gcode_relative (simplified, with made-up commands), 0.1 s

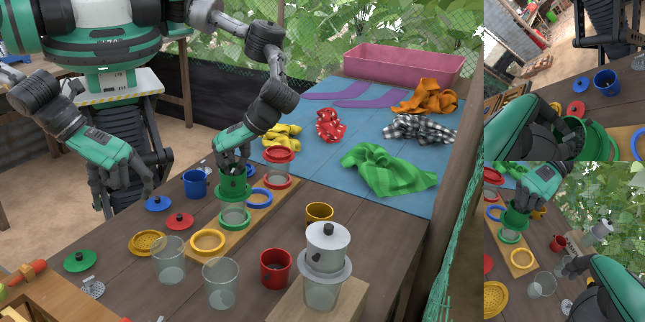R 562 -84 223, 0 0 -100, 51 86 0, 81, tips 15 -1 125, 24 95 126, 6 96 126, -10 40 66, -21 39 59. L 500 170 160, 0 0 -100, 57 82 0, 2, tips 15 -34 124, 16 -56 126, 7 -45 62, -10 -43 56, -22 -42 51. Base. Camera 1230 -140 649, -78 36 -51, 42 91 -1

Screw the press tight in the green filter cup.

T1 G91 G1 X0.0 Y0.0 Z0.0 A0.0 B0.0 C0.0 S81.7
T2 G91 G1 X0.0 Y0.0 Z4.2 A0.2 B-0.2 C9.0 S4.3
T2 M100 (thumb) 0.3 1.5 0.1
